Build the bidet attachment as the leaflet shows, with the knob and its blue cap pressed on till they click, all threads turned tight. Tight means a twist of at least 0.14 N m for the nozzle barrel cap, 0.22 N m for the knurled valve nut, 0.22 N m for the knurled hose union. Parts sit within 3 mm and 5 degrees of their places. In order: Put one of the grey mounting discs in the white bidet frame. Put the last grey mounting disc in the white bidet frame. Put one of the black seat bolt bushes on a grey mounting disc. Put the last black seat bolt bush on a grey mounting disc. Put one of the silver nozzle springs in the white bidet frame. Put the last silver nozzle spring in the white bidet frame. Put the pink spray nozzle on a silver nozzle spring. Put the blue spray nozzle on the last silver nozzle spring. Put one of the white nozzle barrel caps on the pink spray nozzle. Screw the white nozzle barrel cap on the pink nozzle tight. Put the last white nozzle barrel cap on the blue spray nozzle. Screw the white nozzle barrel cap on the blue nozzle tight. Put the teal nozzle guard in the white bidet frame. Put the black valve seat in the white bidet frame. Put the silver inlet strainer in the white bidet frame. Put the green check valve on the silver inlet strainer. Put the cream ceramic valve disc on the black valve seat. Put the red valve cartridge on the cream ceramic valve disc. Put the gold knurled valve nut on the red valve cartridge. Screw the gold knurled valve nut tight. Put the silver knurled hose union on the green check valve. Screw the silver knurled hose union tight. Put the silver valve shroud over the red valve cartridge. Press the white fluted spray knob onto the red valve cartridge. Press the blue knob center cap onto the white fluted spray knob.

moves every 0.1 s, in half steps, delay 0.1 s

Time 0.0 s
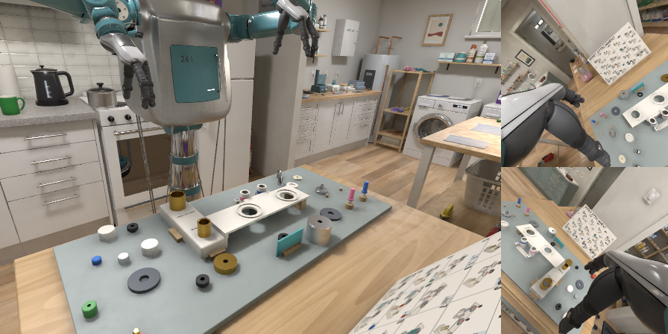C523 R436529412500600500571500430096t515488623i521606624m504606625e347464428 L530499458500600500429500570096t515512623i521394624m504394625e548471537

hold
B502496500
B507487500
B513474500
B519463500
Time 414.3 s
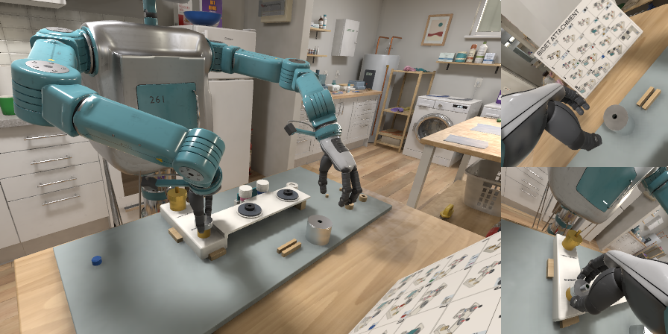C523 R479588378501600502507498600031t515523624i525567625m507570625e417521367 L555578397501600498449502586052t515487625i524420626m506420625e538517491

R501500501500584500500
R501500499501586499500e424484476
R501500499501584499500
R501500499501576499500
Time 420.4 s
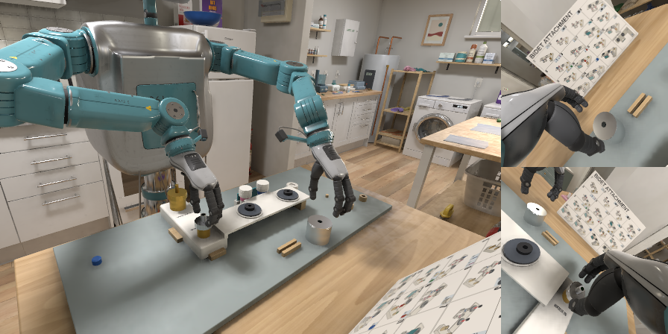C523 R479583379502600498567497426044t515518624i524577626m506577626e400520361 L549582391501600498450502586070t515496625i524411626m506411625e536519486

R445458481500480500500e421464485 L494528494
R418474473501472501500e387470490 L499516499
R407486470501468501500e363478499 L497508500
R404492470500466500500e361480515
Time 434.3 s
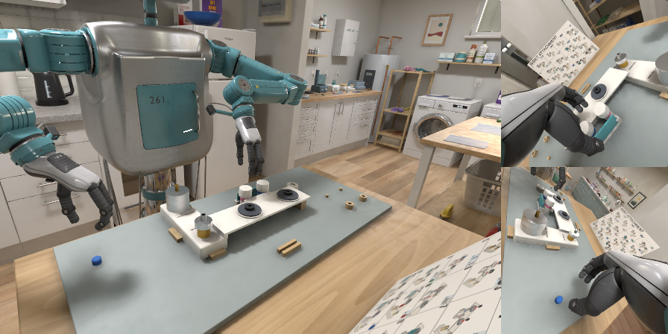C523 R426579362502600500598499482044t515518624i524577626m506577626e334509378 L502576430501600498453502588067t515495624i524412625m507412626e541530510

L587522552500496500500
L587524549500496500500
L584528547
L581534547500498500500
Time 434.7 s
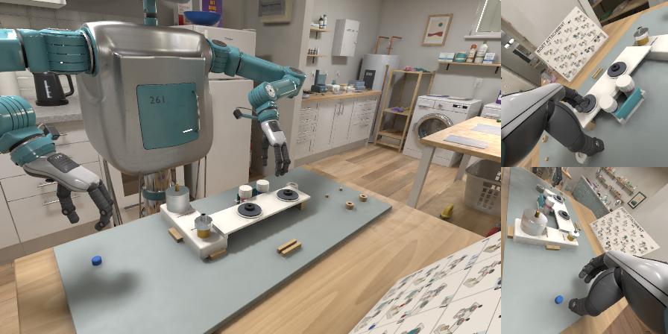C523 R426579362501600500598499482044t515518624i524577626m506577626e334509378 L521580441501600498452502587067t515495624i524412625m507412626e542525532

L570540541500496500500
L552544530
L529540519
L511528506
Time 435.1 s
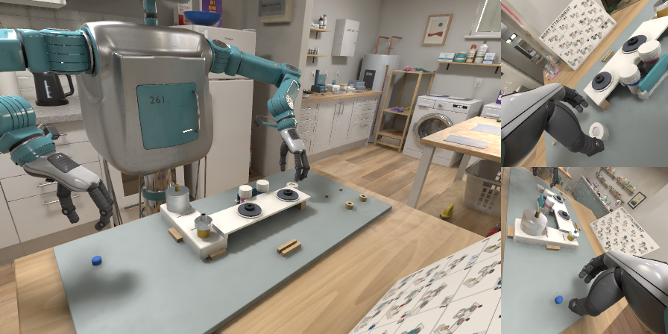C523 R426579362501600500598499482044t515518624i524577626m506577626e334509378 L538589451501600498450502586067t515495624i524412625m507412626e539524543

L501516501
L500506500
hold
hold
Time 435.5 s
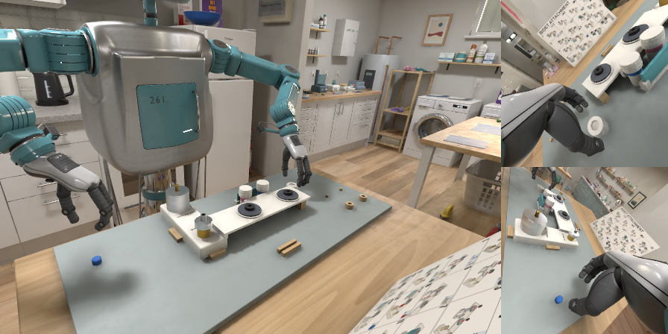C523 R426579362501600500598499482044t515518624i524577626m506577626e334509378 L540594452501600498450502586067t515495624i524412625m507412626e539525543

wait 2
L500508500t500494500i500506500m500505500
L500518500
L499524501i500506500m500505500
L500524500t500499500i500501500m500501499
L500520500t500495500i500503500m500503499
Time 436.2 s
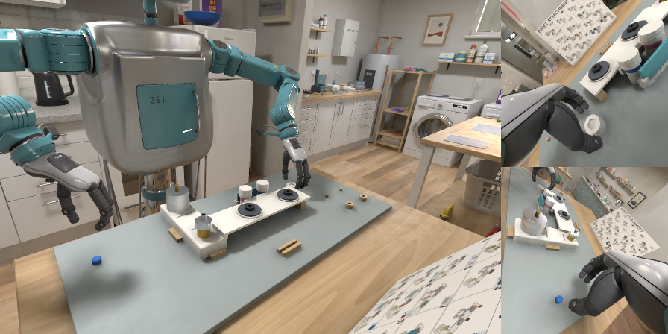C523 R426579362501600500598499482044t515518624i524577626m506577626e334509378 L540597452501600498450502586057t515489624i524418625m507417626e538527543

L500516500t500499500i500501500m500502500
L500510500t500498500i500502500
Lt500494500i499504500m500503500
L500502500t500499500i500500501m500501500
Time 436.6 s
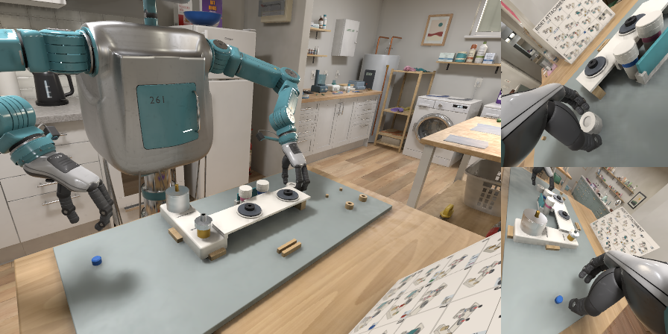C523 R426579362501600500598499482044t515518624i524577626m506577626e334509378 L540600452501600498450502586053t515487624i524420625m507419625e538528542

Li500499500
Lt500503500m500499500
hold
Lt500497500i500503500m500503500
Lt500495500i500505500m500505500
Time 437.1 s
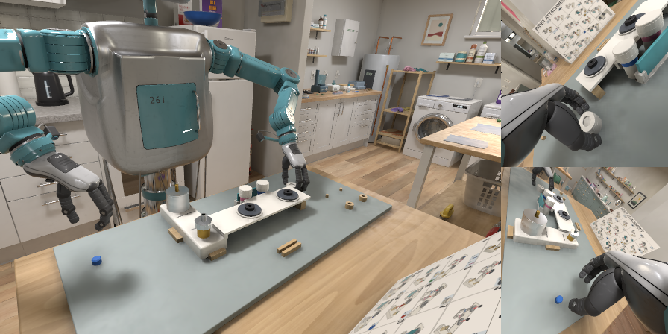C523 R426579362501600500598499482044t515518624i524577626m506577626e334509378 L540601452501600498450502586052t515486624i524420625m507420625e538528542

Lt500495500
Lt500495500i500505500m500505500
Lt500496500i500505500m500505500
Lt500496500i500505500m500505500
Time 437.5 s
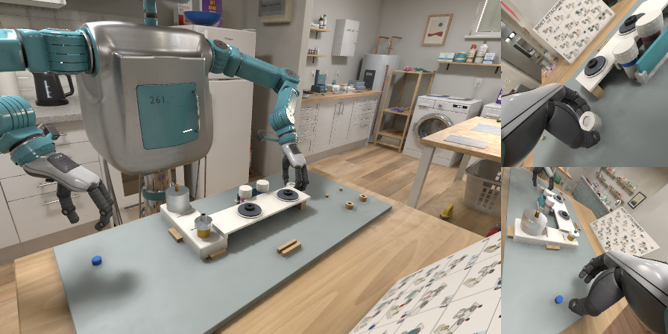C523 R426579362501600500598499482044t515518624i524577626m506577626e334509378 L540601452501600498450502586040t515481624i524426625m507426625e538528542

Lt500496500i500505500m500505500
Lt500501500i500505500m500499500
Lt500499500i499500500m500501500
Lt500493499i500502500m500503499
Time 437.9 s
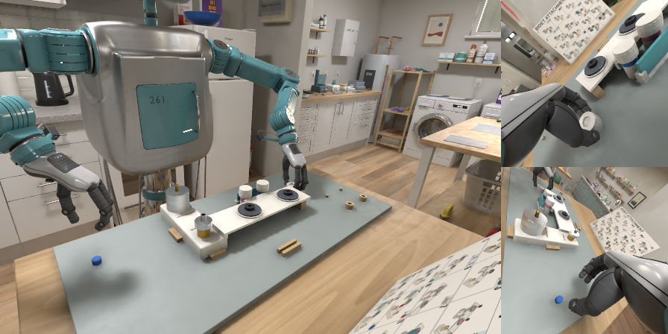C523 R426579362501600500598499482044t515518624i524577626m506577626e334509378 L540600452501600498450502586036t515481625i524430626m507428625e538528542

Lt501486497i499504499m500506498
hold
L500498500i499506499m500507499
L500486500m499507498
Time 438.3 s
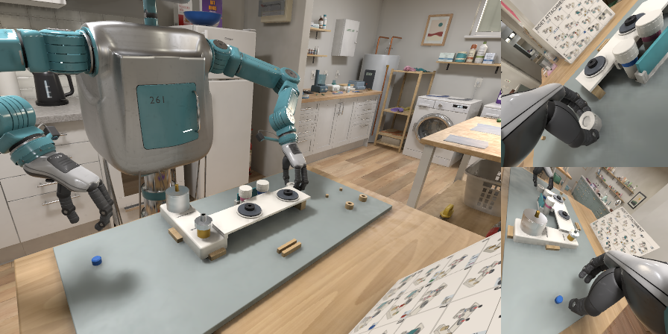C523 R426579362501600500598499482044t515518624i524577626m506577626e334509378 L540601452501600498450502586034t515478624i524430626m507429625e538528542

L499472499e506482500
L489456494t500488498
L478442486t500487498m500507498
L457436475500502500500i500506498
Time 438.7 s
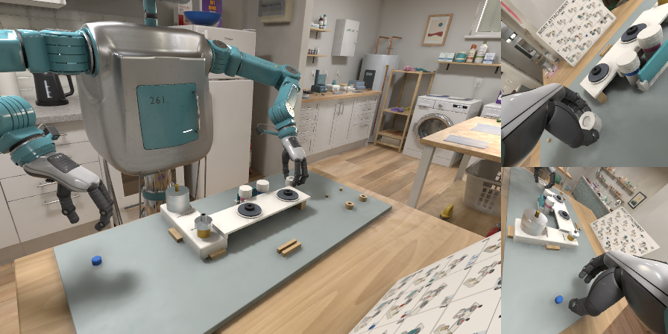C523 R426579362501600500598499482044t515518624i524577626m506577626e334510378 L539595451501600498450502586033t515478624i524430626m506430625e539525542

L437438464t501486497
L427444456500504500500i499506498
L422454454t501484497i499507499m500508498
L419462454t501484496e510508415
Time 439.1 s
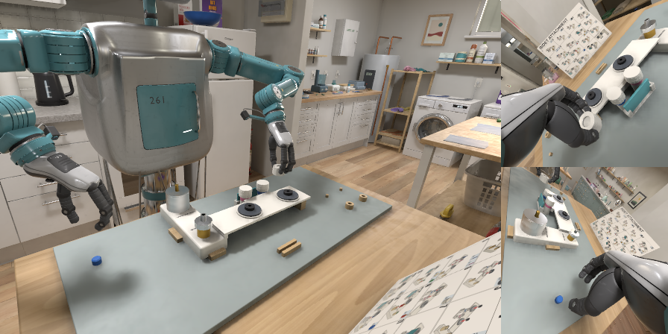C523 R426579362501600500598499482044t515518624i524577626m506577626e334509378 L525580443501600498451503587033t515478624i524430625m506430625e541525535

L416468453500502500500e504508407
L414472452501504499500i499508498m500509497e497510400
L413476451e490510392
L415478449500502500500
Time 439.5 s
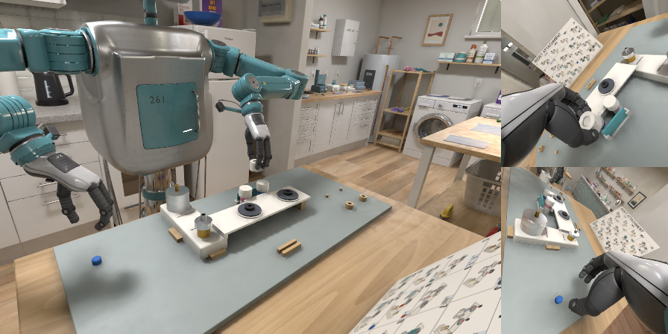C523 R426579362501600500598499482044t515518624i524577626m506577626e334509378 L506574433501600498453502588033t515478624i524430625m506429626e542527515

L413482451
L413484451500504500500
L413488451
L412490449e448504403
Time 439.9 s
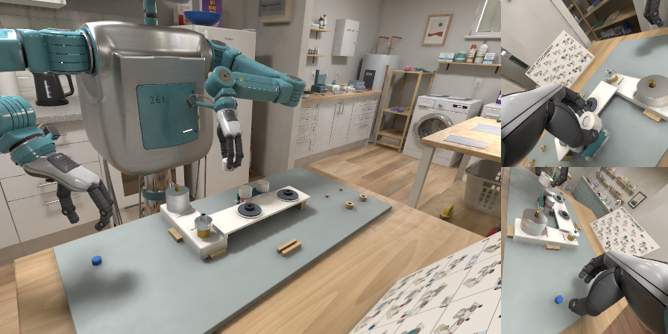C523 R426579362501600500598499482044t515518624i524577626m506577626e334509378 L487570422501600498455502589033t515478624i524431625m506430625e535530491

L410492451499502501500e442500409
L410496451499504501500e436502417
L414502452e432506427
L430508459500502500500e439506445
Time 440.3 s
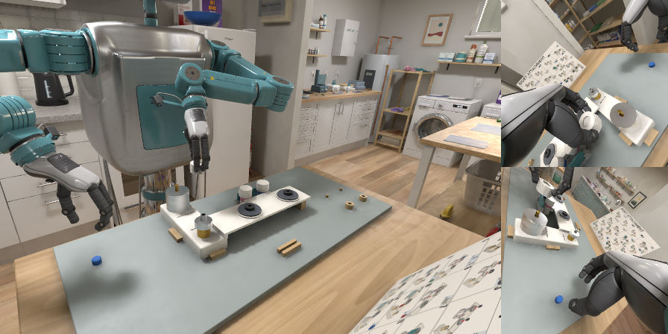C523 R426579362501600500598499482044t515518624i524577626m506577626e334509378 L467569411501600498456502590033t515478624i524431625m506430625e522531471

L445512469e452506462
L469516483
L489516494t502484496
L500510500
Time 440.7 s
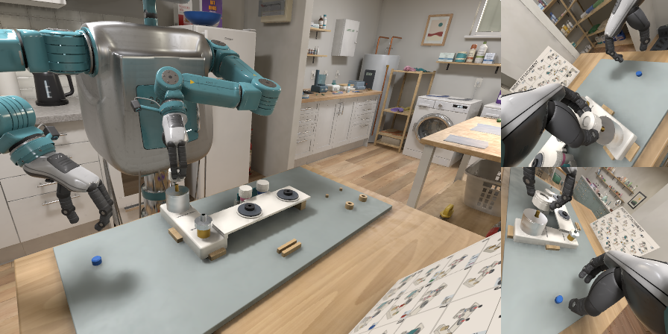C523 R425579362501600500598499482044t515518624i524577626m506577626e334509378 L458572406501600498456502590033t515478624i524431625m506430625e512532462

hold
hold
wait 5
L497502500
L497506500
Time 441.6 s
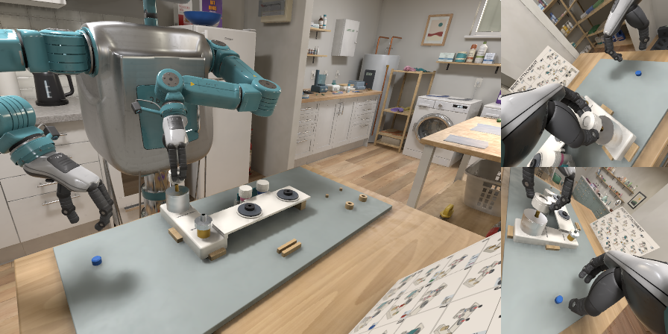C523 R426579362501600500598499482044t515518624i524577626m506577626e334509378 L458572406501600498457502590033t515478624i524431625m506430625e512533463

L500510500
L500512500
L500510500
L500508500
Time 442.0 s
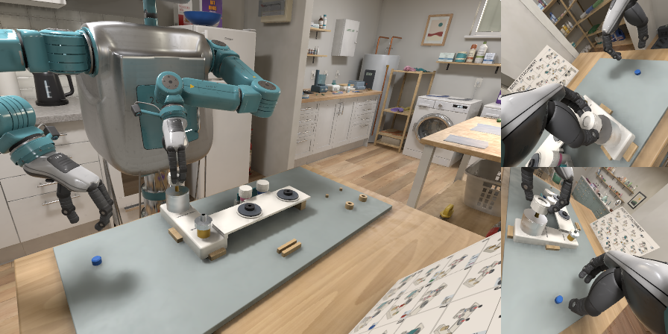C523 R426579362501600500598499482044t515518624i524577626m506577626e334509378 L457574406501600498457502590033t515478624i524431625m506430625e511534463

L500508500
L500508500
L500510500
L500512500
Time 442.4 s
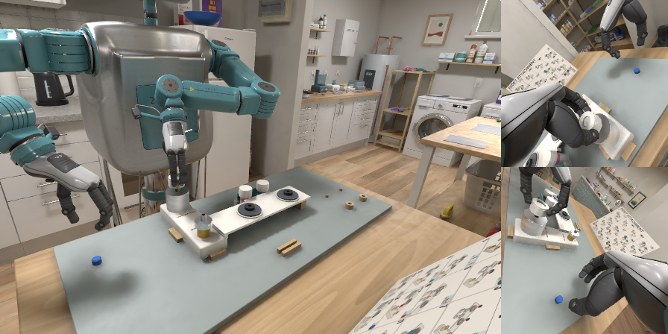C523 R426579362501600500598499482044t515518624i524577626m506577626e334509378 L457576406501600498457502590033t515478624i524431625m506430625e511535463

L500512500
L500510500
L500506500
L500504500
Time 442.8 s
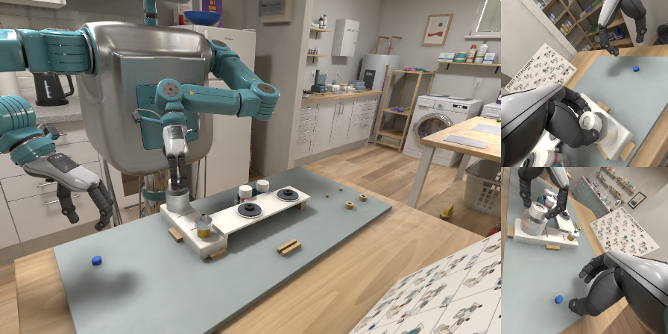C523 R426579362501600500598499482044t515518624i524577626m506577626e334509378 L457579406501600498457502590033t515478624i524431625m506430625e511536464

hold
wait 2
L500502500t503478494i498511497m500511496
L500506500t504468490i498516495m499516494
L500508500
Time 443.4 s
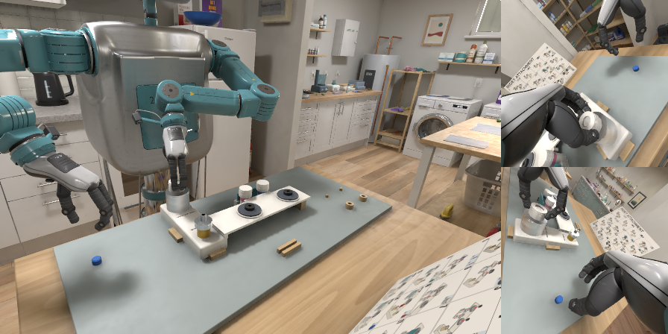C523 R426579362501600500598499482044t515518624i524577626m506577626e334509378 L457579406501600498457502590033t515478624i524431625m506430625e511536464

L500512500t504467489
L500514500
L501516501
L501518501e497518508
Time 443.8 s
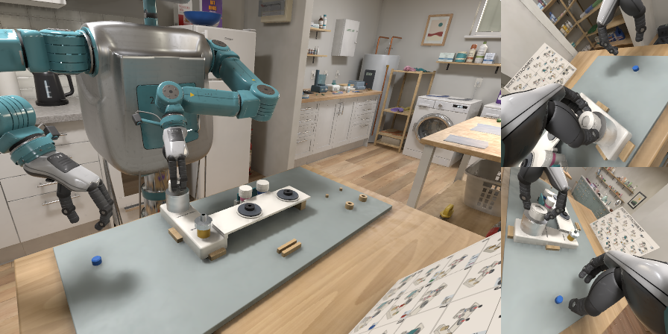C523 R426579362501600500598499482044t515518624i524577626m506577626e334509378 L457580406501600498457503590031t516477624i524432625m506431625e511537464

L501520501e494526511
L501522501e493524510
hold
L501500499
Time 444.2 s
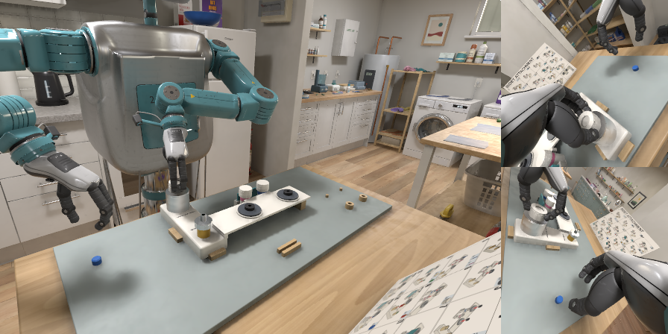C523 R426579362501600500598499482044t515518624i524577626m506577626e334509378 L457580406501600497457503590031t516477624i524432625m506431624e510539465

hold
Lt502468489
hold
hold
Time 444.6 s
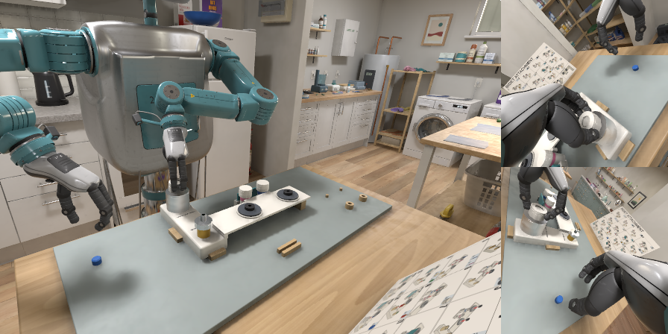C523 R426579362501600500598499482044t515518624i524577626m506577626e334509378 L457580406501600498457502590031t516478624i524432625m506431625e510540465

hold
L500500500
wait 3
R501516499t500503500i500496500m500496500 L500502500t502476494i498510498m500511497
R501532499t500505500i500494500m500494500 L500504500t500493499i499503499m500503499
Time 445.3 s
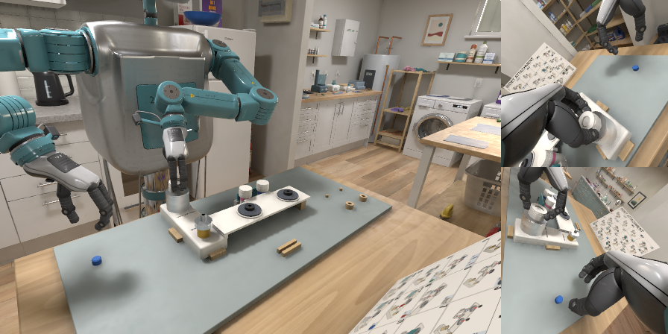C523 R426579362501600500598499482044t515518624i524577626m506577626e334509378 L457580406501600498457502590031t515478624i524432625m506431625e510540465

R501548499500498497500 Lt500501500i500499500m500499500
R500558497t500504500i500496500m500496500 Lt500501500m500499500
R500558500m500498499 Lt500501500i500498500m500498500
R500548500499500499500t500509498i499495499m500494498 L501502501t500502500i500498500m500498500
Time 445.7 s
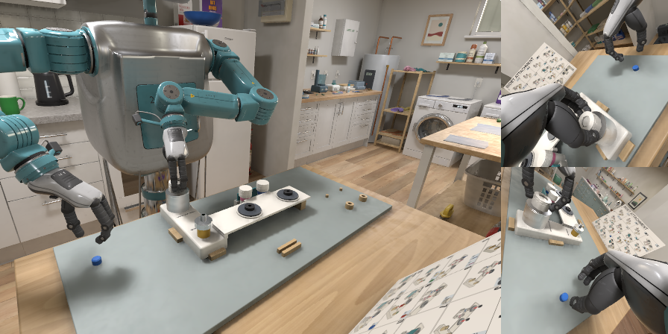C523 R426589362503600500599498483033t515522624i524571626m506571626e337510376 L457580406501600498457502590035t515480624i524430625m506429625e510540465

R499532501t500501500i500499500m500499500 L501498501t500506500i500493500m500494500
R500518500499500499500 L500490500t500507499i500493500m500493500
R500508500 L499478499t500504500m501495500
Ri500501500 L504468501t500501500
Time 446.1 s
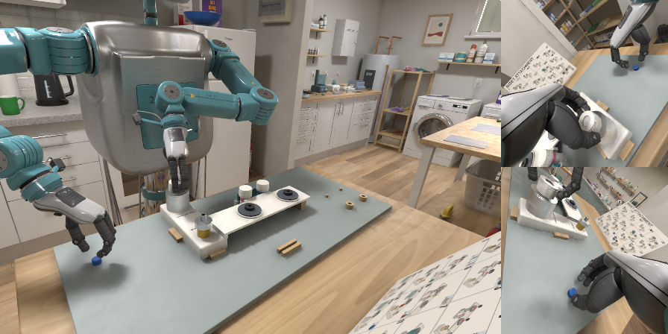C523 R426597362503600499599497483027t515526624i524568625m506568625e339512374 L458579406501600498457502590045t515484624i524424625m506424625e510539465

R500500500 L527464510500506500500
L553466521500510500500t500499500
L579474532500514500500
L596484538500518500500e586476583
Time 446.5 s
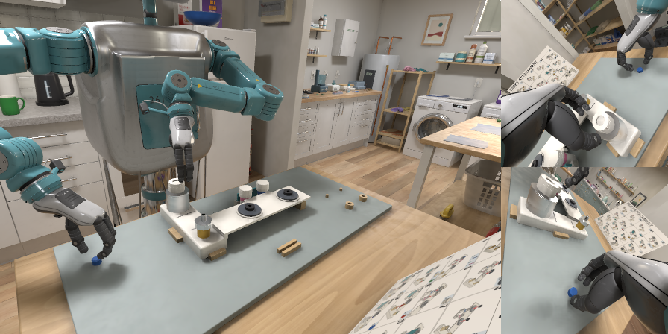C523 R426597362504600499598496483030t515524624i524569625m506569626e339512374 L463572408501600498460502592049t515486624i524422625m507422625e516536468

L603490540500518500500e585474599
L604494541500518500500e572476609
L603496543500518500500e559476613
L601498541501518501500e546474614
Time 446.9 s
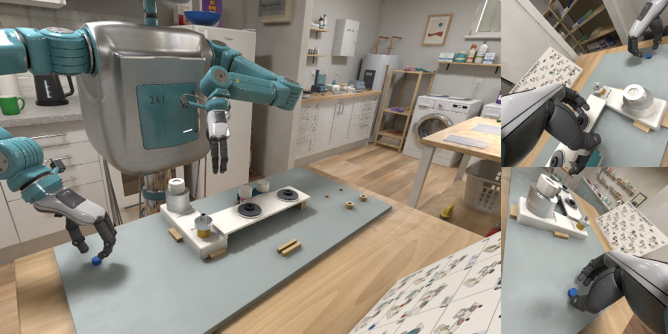C523 R426597362504600499599496483030t515524624i524569625m506569626e339512374 L485570417501600497473503596048t515485624i524422625m507422625e534531489

L603500540503518500500e535474611
L605502540500518500500e524472608
L604504541500518500500
L603504540500518500500
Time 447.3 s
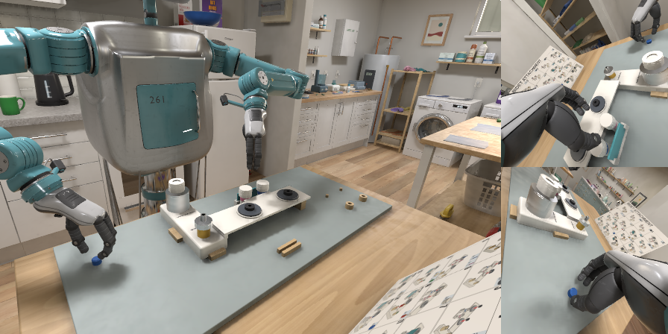C523 R426597362504600499598496483030t515524624i524569625m506569626e339512374 L507570425500600498487502599048t515485624i524422625m507422625e542526513

L603508540500518500500
L600510540500516500500
L589512537501514499500
L574516531501514499500
